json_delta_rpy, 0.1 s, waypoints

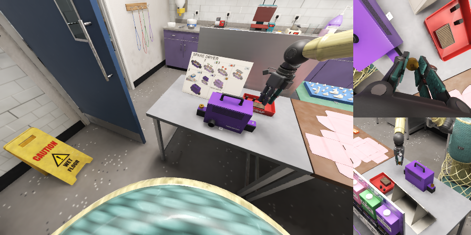R 708 -362 974, 0 0 -100, 44 -90 0, 25. Base. Camera 129 14 1364, 68 13 -73, 18 -98 0

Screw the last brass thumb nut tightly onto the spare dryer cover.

{"arm": {"position": {"x": -53.5, "y": 23.9, "z": 11.3}, "rotation": {"roll": 0.3, "pitch": 0.5, "yaw": 38.9}, "grip": 0.14}}
